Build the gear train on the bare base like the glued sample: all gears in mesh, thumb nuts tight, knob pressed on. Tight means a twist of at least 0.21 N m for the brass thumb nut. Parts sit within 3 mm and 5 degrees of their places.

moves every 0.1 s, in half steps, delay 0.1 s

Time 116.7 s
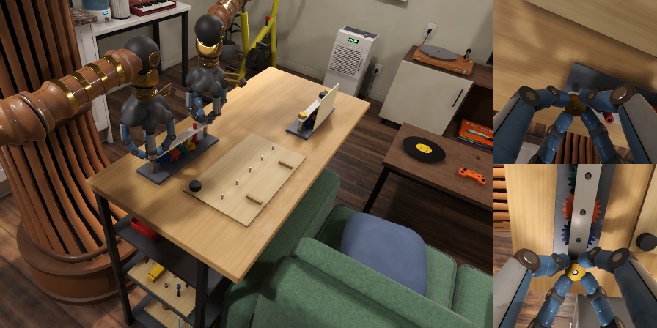C539 R449648440500600500532500405023t500478679i522497678m503521679r479502679e386588358 L484648492500600500555500416023t500522678i521498678m496479678r478503678e504556592

Rt501514493i481508489m492479488r519492489 Lt499487493i482509490m509520488r519491489
R498498500500504500500t500507497i491504496m496490496r509496496 Lt500494497i492504496m504509496r509496496
R498496500t500500499i499500500m500500501r500501500 L498496502t500499500i500499500m499500500r500501500
Rt500499500i501500500m500501500r499500500 Lt500501500i501500500m500499500r499500500
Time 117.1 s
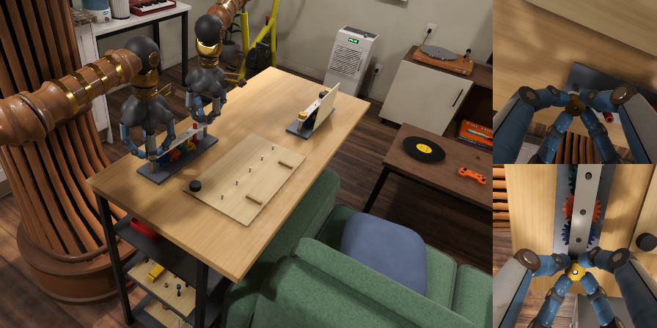C539 R449648440500600500532500405024t500478679i522497678m503521679r479502679e386588358 L484648492500600500555500416024t500522679i521498678m497479678r478503678e504556592

R498496500t500499499i501501499m499501499r498499499 L498496500t500501500i502501500m501498500r499499500
R498480500498502498500t500499499i502501499m499502499r498499499 L496484498496500496500t500502499i502501499m501498499r498498499
R496456500495500493500t500498499i503501499m499503499r497499499 L496468496489498491500t500503499i503501499m501497499r497499499
R493430487493500487500t500492500i509502500m498510500r491499500e493458489 L496456480481498484500t500509500i509501501m502490500r491498500
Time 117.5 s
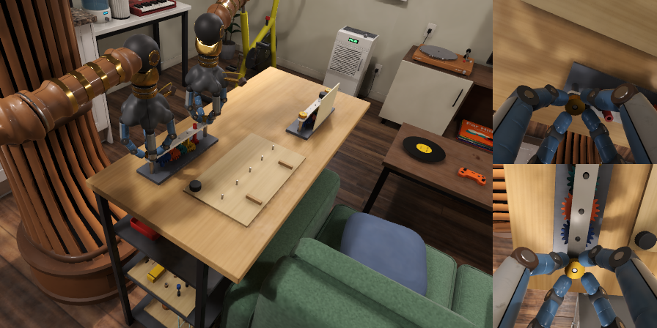C539 R450646440501600500531499405028t500475679i524497678m503523679r477502678e386587358 L484646492501600499555499416028t500524679i523498678m496476679r476503678e503555592

R489412471491500485500t500487500i514502501m498514500r486498501e478442480 L494454457476496480500t500510500i512502501m503488501r489498501
R485414446490500483500t500484500i518502501m498518500r482498501e456444474 L492460435472496479500t500508500r491498501
R481428426490500483500t500488500m499514500r486499500e429456467 L493472425472496479500t500504500
R478444410490500483500i507501500e401436463 L495484421472496477500m501498500r498499500
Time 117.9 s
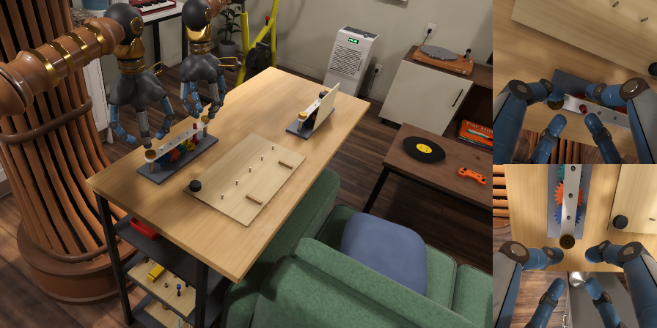C539 R448629433512599493531489405054t500462679i537499679m501536678r464501679e380576354 L483637483515597482555477420049t500535679i534499678m499466679r466501679e503552593

R477458401489500485500r496500500 L493494421472496477500
R475470399489500485500t500499500m499501500e382464473 L493500421474496481500i501500501
R475478397490500483500 L493506421479496486500
R475482397490500483500e375506488 L497510421490496495500
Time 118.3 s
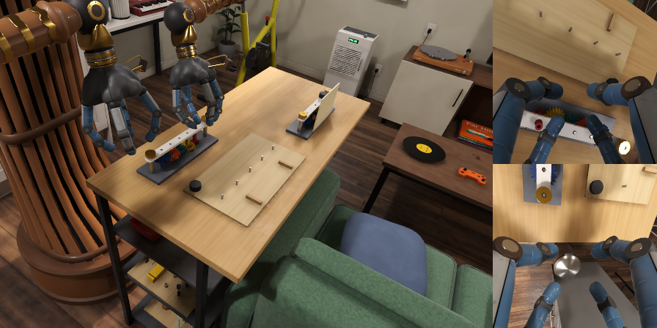C539 R444619411524596486529479407069t500456679i544500679m501545679r456500679e356565346 L483635464530588465552454429053t500536679i536500678m500464679r464500679e506557582

R475486397490500483500e378514497 L497514419503496506500
R476490395489502485500e385520503 L499520420515496515500
R476490395493502487500e393534510 L499526422522496520500
R477488397491502493500e417538512 L499536428524496522500
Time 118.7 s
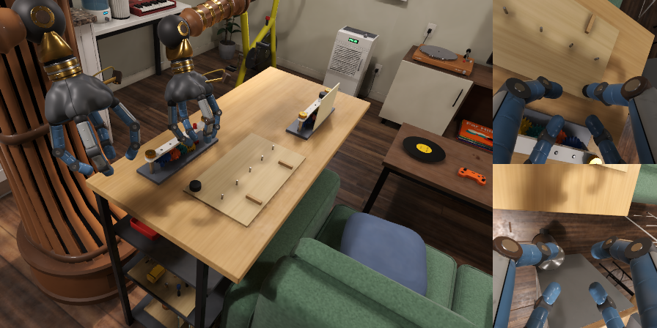C539 R439616388536591479525468409070t500455679i544500679m500545679r455500679e329567345 L483638446528590467556457430053t500536679i537500679m500464679r464500679e508561563

R477484397486502497500e435518512 L500544434524496522500
R481484406480504498500e455490510 L501552448524496524500
R482482414476506500500e467480507 L501558464524496524500
R484476430476504500500e476480504 L502550478520496518500
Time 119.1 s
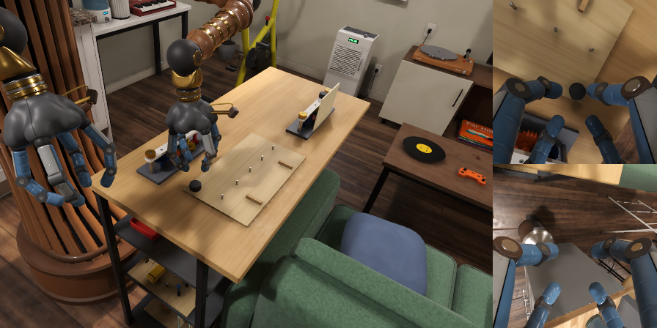C539 R435614364539587470523459411070t500455679i544500679m500545679r455500679e312571348 L482649432511598487564482425053t500536679i537500679m500464679r464500679e505566540

R487482449482504498500e480488504 L499544490517498514500
R493486469488504499500e494492501 L498526498509498509500
R497490490
R498498504
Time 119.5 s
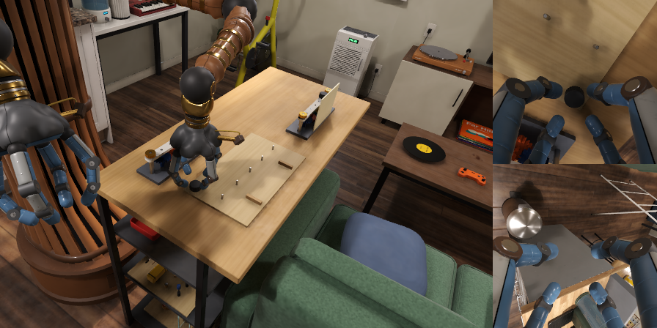C539 R432610350538582458520448417070t500455679i544500679m500545679r455500679e307567349 L483658428500600500567500426053t500536679i537500679m500464679r464500679e503571530

hold
hold
hold
R500498504 L500498502
R501498506
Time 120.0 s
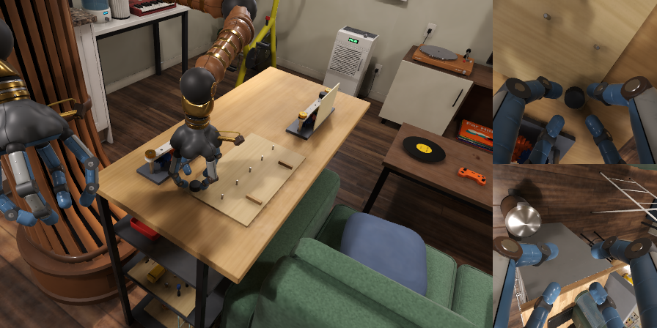C539 R432610350538582457520448417070t500455679i544500679m500545679r455500679e307567349 L482659429500600500567500426053t500536679i537500679m500464679r464500679e503571530

L502498504
hold
hold
L498500502i499500500
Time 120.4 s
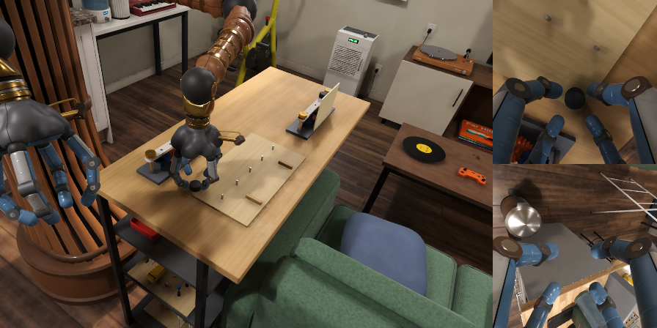C539 R432610351538582457520447417070t500455679i544500679m500545679r455500679e308567349 L483659429500600499567500426053t500536679i537500679m500464679r464500679e503571531

L496514504502500500500t500495500i494500500m500505500r505500500
L496528504
L498530504t500495500i494500499m500505500
L500522504t500495500i494500499m500505500r505500500
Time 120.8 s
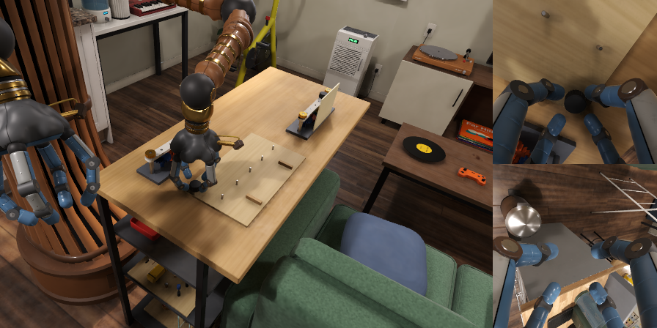C539 R432610350538582457520448417070t500455679i544500679m500545679r455500679e308567349 L482663429500600501567501426044t500532679i532500679m500468679r468500679e502573530

Lt500495500i494500500m500505500r505500500
Lt500495500m500505500r505500500
Lt500495500i495500500m500505500r505500500
L498500502t500495500i494500500m500505500r505500500
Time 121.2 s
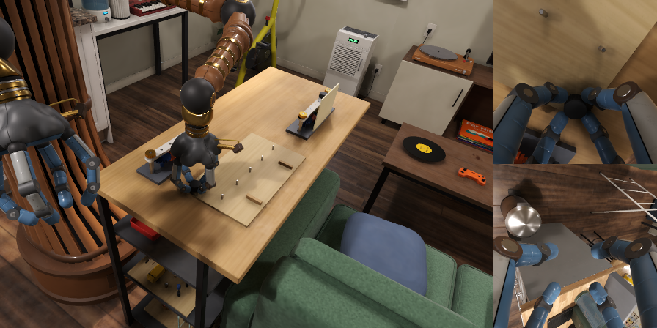C539 R432610351538582457520448417070t500455679i544500679m500545679r455500679e308567349 L482665429500600500567501426033t500526679i526500679m500473679r473500679e502575530

Lt500499500i494500500m500502500r505500500
L500498502t500498499i496500498m500505498r504500498
L500490502t500495497i492500495m500509495r508500495
L500478502t500491495i488500492m500513493r512500493
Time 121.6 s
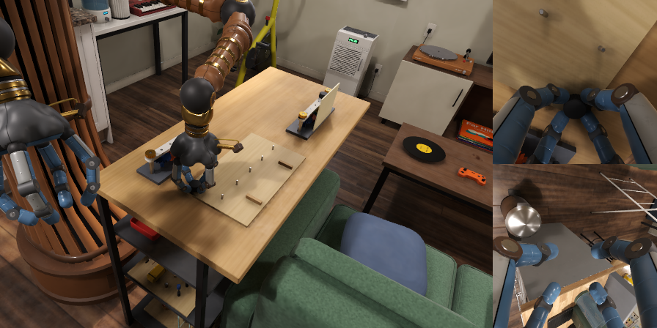C539 R432610351538582457520447417070t500455679i544500679m500545679r455500679e308567349 L482665429500600501567500426030t500525679i524500680m500475679r475500680e502575530

L498462504t500492496m500512494e502478500
L498454504i489500494e502474500
L500468502m500511495e500486498
Le499494494
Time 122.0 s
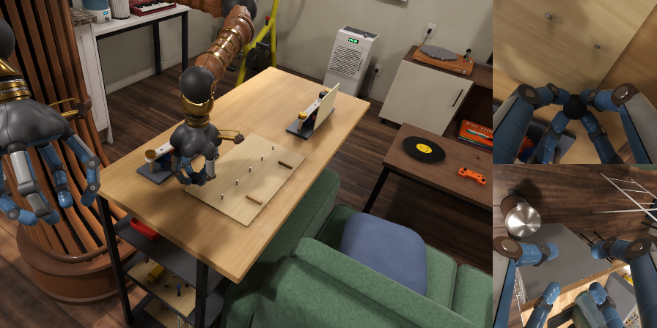C539 R432610351538582457520447417070t500455679i544500679m500545679r455500679e308567349 L482657429500600500567500426028t500523678i523500678m500476678r475500678e503571530

L500498502
hold
L498494504498500498500
L497476508493504493500
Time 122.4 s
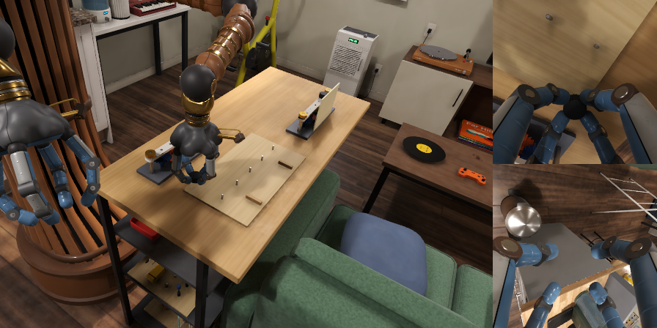C539 R432610350538582457520448417070t500455679i544500679m500545679r455500679e308567349 L482657429500600500567500426028t500523678i523500678m500476678r475500678e503570530

L497456516487508489500
L495442534479510484500
L491436551474512479500
L490444567474512478500
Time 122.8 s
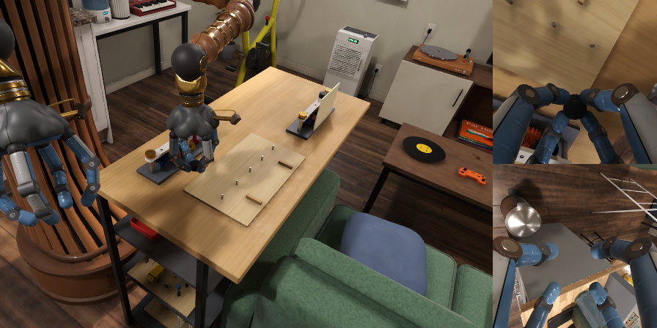C539 R432610350538582457520448417070t500455679i544500679m500545679r455500679e308567349 L482647433510599488561484423028t500523678i523500678m500476678r475500678e505565538

L489454575476512478500
L489466579482512482500e507474599
L488476583489512487500
L488482583502512496500
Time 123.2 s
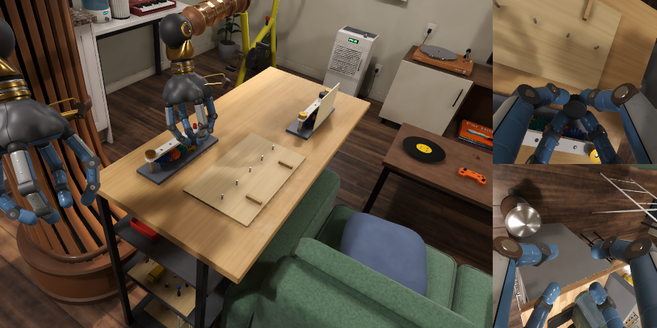C539 R432610351538582457520448417070t500455679i544500679m500545679r455500679e308568349 L480637449523592470550462422028t500523678i523500678m500476678r475500678e508558561

L490488583515512507500i489499495m499511495r511502495
L492496584525512514500
L492504584530512519500
L493514576532512521500
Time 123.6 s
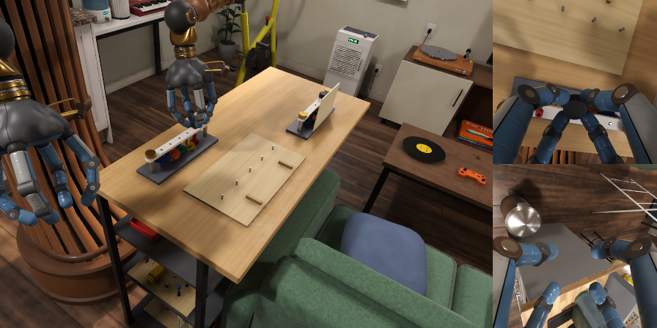C539 R432610351538582457520448417070t500455679i544500679m500545679r455500679e307568349 L477635467516596479543474414028t500524678i523500678m499476678r475501678e506553576

L494522566530512521500
L496528544525510516500e502502496
L500530524519506512500
L499518510511504507500
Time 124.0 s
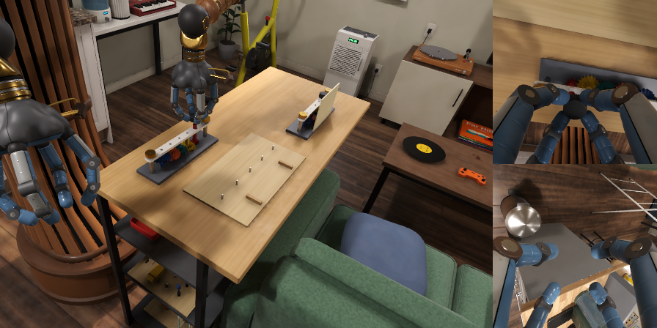C539 R432609351538582457520447417070t500455679i544500679m500545679r455500679e308567349 L476641480502600497538496408028t500524678i523500678m499476678r475501678e506552580

hold
hold
L500498504
hold
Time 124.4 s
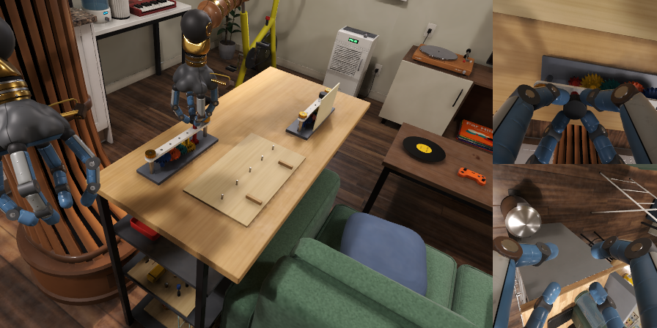C539 R432610351538582457520448417070t500455679i544500679m500545679r455500679e308567349 L476642481500600500537500407028t500524678i523500678m499476678r475501678e506553578

hold
L500506502
L500512502498500500500
L500514504
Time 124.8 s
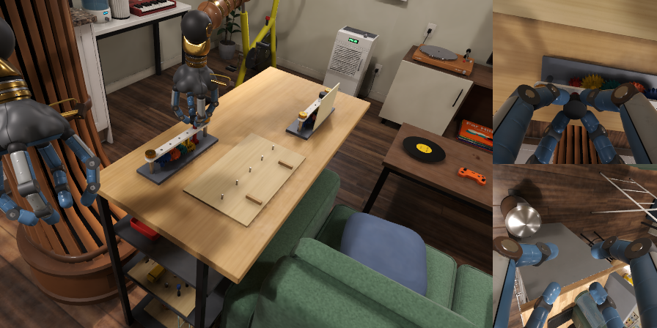C539 R432610351538582457520448417070t500455679i544500679m500545679r455500679e308567349 L476643481500600500537500407028t500524678i523500678m499476678r475501678e506553578

L500514504
hold
L498502502
Li490500495m501511494r511500494
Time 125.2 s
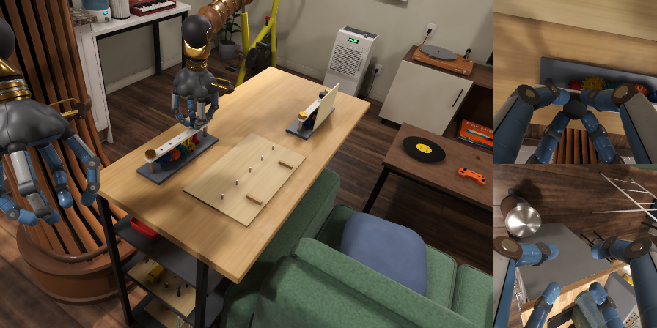C539 R432610351538582457520448417070t500455679i544500679m500545679r455500679e308567349 L476646481500600500537500407028t500524678i523500678m499476678r475501678e506555579

hold
hold
L500504504
L500508502
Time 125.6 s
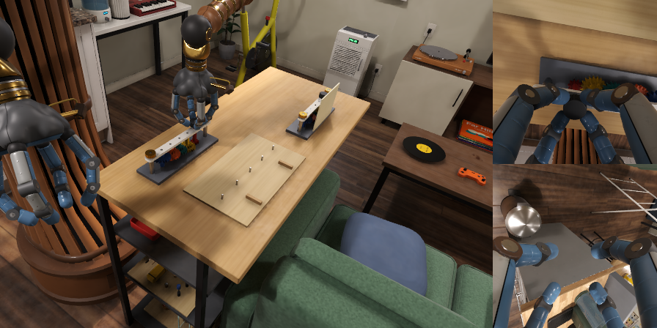C539 R432610351538582457520448417070t500455679i544500679m500545679r455500679e308567349 L476646481500600500537500407028t500524678i524500678m500476678r476500678e506555579

L500508502
L500508502
L500508504
L498508504t500492496m499510496r510501496
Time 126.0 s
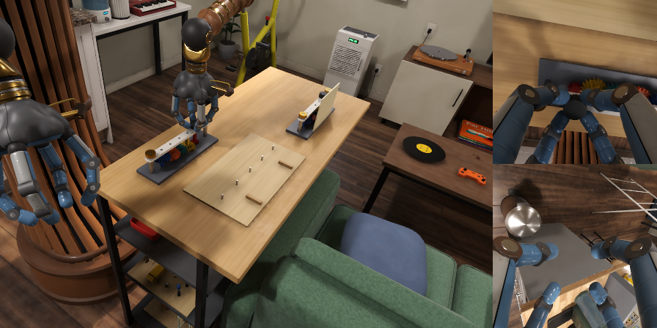C539 R432610351538582457520448417070t500455679i544500679m500545679r455500679e308567349 L476648480500600500537499407028t500524678i524500678m500476678r476500678e507557578

L498508504
hold
hold
L500502504500496500500
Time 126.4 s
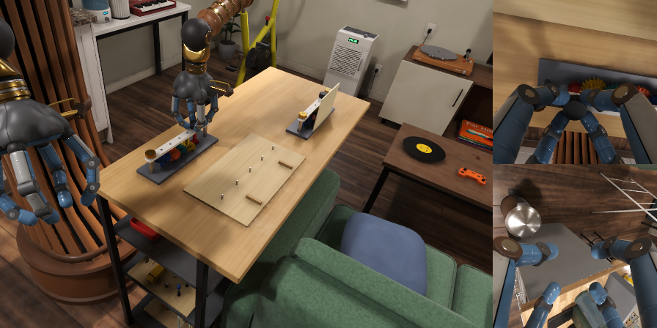C539 R432610351538582457520447417070t500455679i544500679m500545679r455500679e308567349 L476648481500600499537499407028t500523678i523500678m500476678r476500678e507557578

L500496504500494500500
L500494504
L498494502500498500500
hold
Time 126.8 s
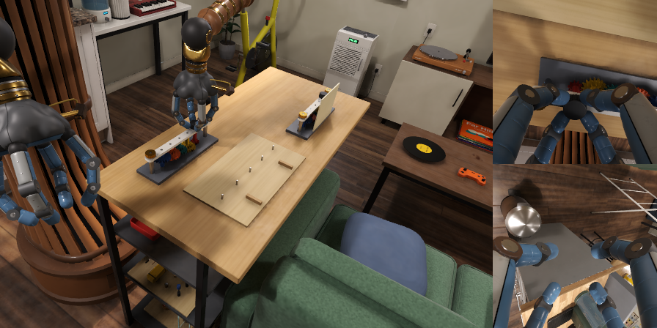C539 R433610351538582457520448417070t500455679i544500679m500545679r455500679e308567349 L476647481500600500539500408028t500523678i523499678m500475678r475500678e506557579

hold
L500498504
hold
hold
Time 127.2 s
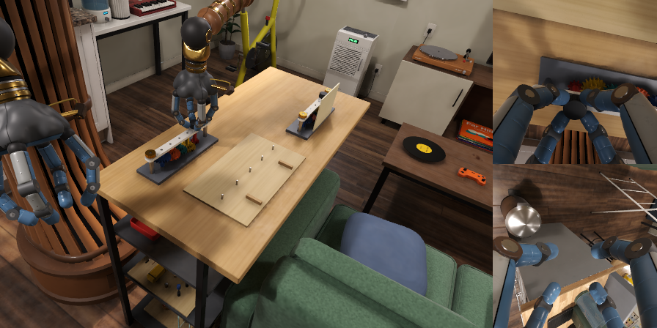C539 R432610351538582457520448417070t500455679i544500679m500545679r455500679e308567349 L476647481500600500540500408028t500523678i523499678m500475678r475500678e507556578

hold
L500502502500502500500
L500504502
L500502502500502500500m501511495r511501495
hold
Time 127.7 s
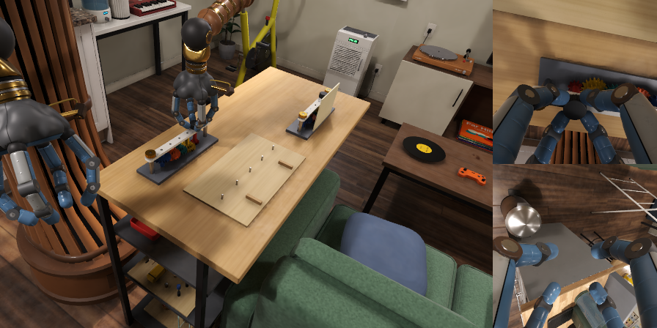C539 R432610351538582457520448417070t500455679i544500679m500545679r455500679e308567349 L476648481500600500539500408028t500523678i523499678m500475678r475500678e507557578

L498500504
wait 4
L500502504
hold
hold
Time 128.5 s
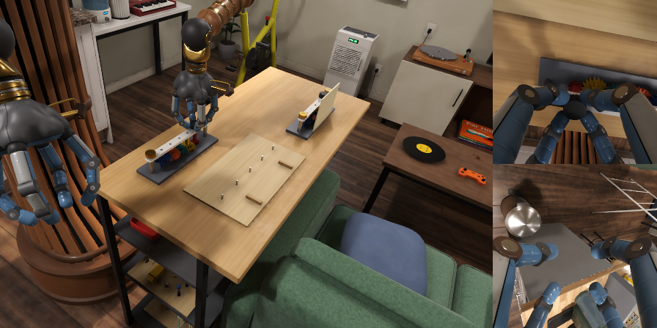C539 R432610351538582457520448417070t500455679i544500679m500545679r455500679e308567349 L476648481500600500538500408028t500523678i523500678m500475678r476500678e507557578

L498500504t500494497i493500497m500508496r508501496
Lt500498499i497500499m500503499r503500499
L500498502t500501500i501500500m500499500r499500500e500494496
L500494502498500500500t500501500i501500500r499500500
L498476504494500495500t500502500i502500500m500498500r498500500
L497452506491500491500t500502500i502500500m500498500r498500500
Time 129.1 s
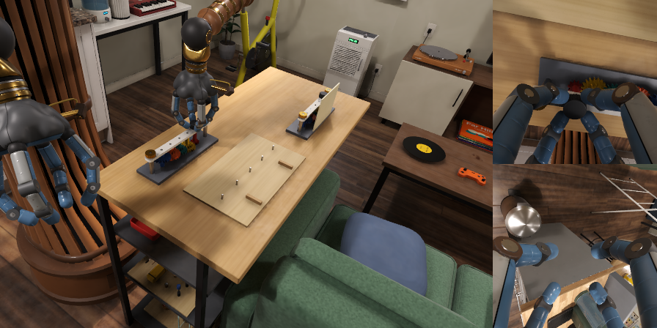C539 R432610351538582457520448417070t500455679i544500679m500545679r455500679e308567349 L476647481500600499538499408031t500525679i525500679m500474679r474500679e506556579

L495428506489500489500t500506500i506500500m500494500r494500500
L495412508487500487500t500511500i511500500m500489500r489500500e489448531
L491404511487500489500t500515500i516500500m500485500r485500500e483438531
L489406513489500491500t500517500i518500500m500482500r482500500
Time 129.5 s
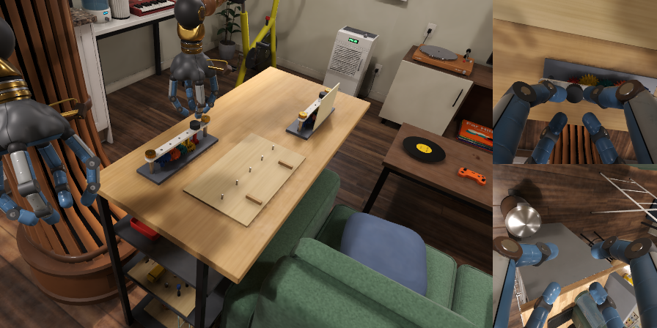C539 R432610351538582457520448417070t500455679i544500679m500545679r455500679e307567349 L476633481509599491538488408043t500532679i531500679m500468679r468500679e505547584

L486412517487500487500t500518500i519500500m500481500r481500500
L484422519485500485500t500518500i519500500m500481500r481500500
L487438515483500484500t500516500i518500500m500483500r483500500e481466534
L491454509485500487500
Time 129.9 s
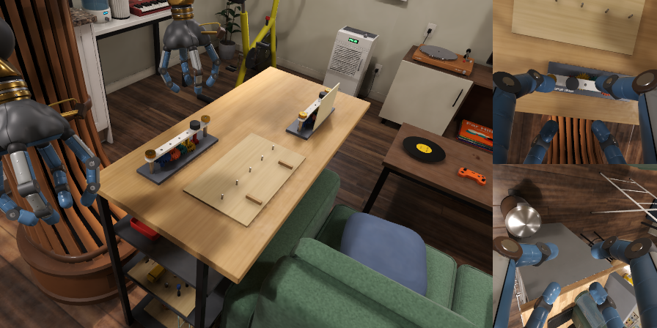C539 R432610351538582457520448417070t500455679i544500679m500545679r455500679e308567349 L473613484519596481536475410088t500554679i553500679m500447679r447500679e500536593

L497474506491500493500t500505500
R500498502
L500500502500500500500
hold
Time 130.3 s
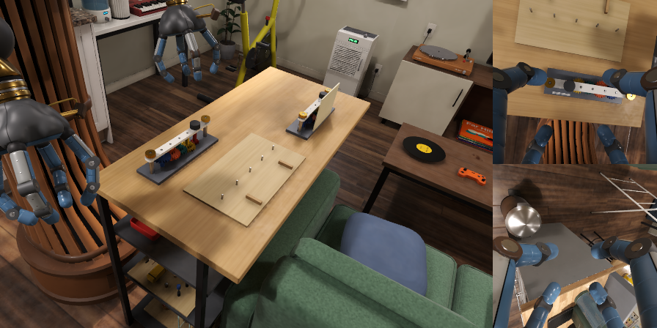C539 R432610351538582457520448417070t500455679i544500679m500545679r455500679e308567349 L473607484525593474534466412108t500564679i564500679m500436679r436500679e498533597

hold
hold
hold
hold
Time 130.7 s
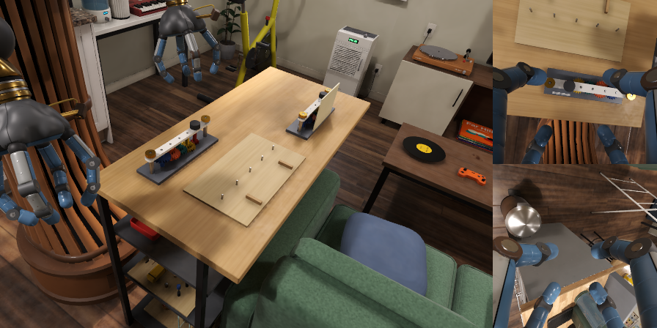C539 R432610351538582457520448417070t500455679i544500679m500545679r455500679e308567349 L472607484525593474534467412109t500564679i565500679m500436679r436500679e498532597

hold
hold
hold
hold
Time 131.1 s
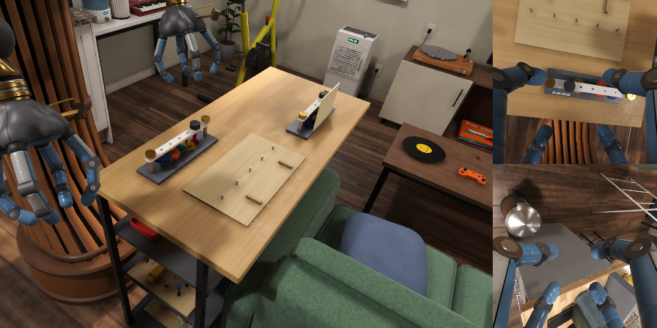C539 R432610351538582457520448417070t500455679i544500679m500545679r455500679e308567349 L473607484525593474534467412109t500564679i565500679m500436679r436500679e498532597

hold
hold
hold
hold
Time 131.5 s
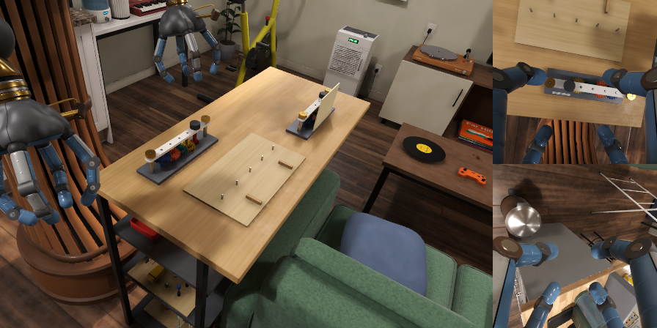C539 R432610351538582457520448417070t500455679i544500679m500545679r455500679e308567349 L472607484525593474534467412109t500564679i565500679m500436679r436500679e498532597

done
